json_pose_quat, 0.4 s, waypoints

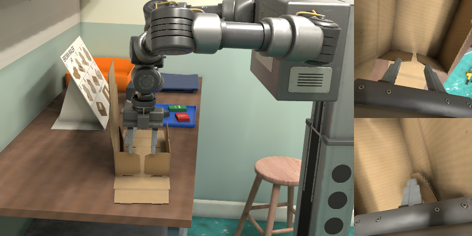R 537 -46 42, 38 32 -87, 93 -9 37, 0. L 493 136 87, 2 -1 -100, -100 2 -2, 53. Base. Camera 521 1539 653, -8 -94 -32, -100 8 4
{"right": {"position": [0.537, -0.046, 0.042], "rotation": [0.017, 0.694, 0.673, 0.256], "gripper": 0.000}, "left": {"position": [0.493, 0.136, 0.087], "rotation": [0.005, -0.701, 0.713, -0.011], "gripper": 0.053}, "base": [0.000, 0.000, 0.000]}

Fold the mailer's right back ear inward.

{"right": {"position": [0.472, -0.098, 0.046], "rotation": [-0.038, 0.696, 0.677, 0.237]}, "left": {"position": [0.495, 0.139, 0.069], "rotation": [0.000, -0.700, 0.714, 0.002], "gripper": 0.055}, "base": [0.000, 0.000, -0.001]}
